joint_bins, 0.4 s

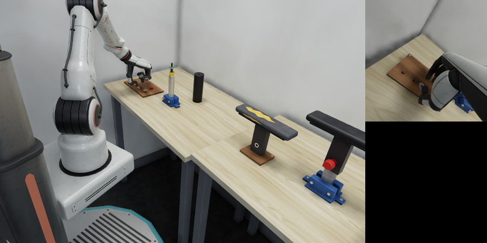R joints -34 30 100 -66 41 80, 661 298 772, 4 -1 -100, 97 -25 4, 12, tips 24 43 155, 25 90 156, 9 62 105, -14 57 93, -30 56 84. Torso joints 381. Base. Camera -379 -671 1424, 71 46 -53, 57 -82 4

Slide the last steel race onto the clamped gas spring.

128 134 129 121 124 139 21 128 128 128 128 128 128 128 128 128 128 128 128 128 128 128 128 128 128 128
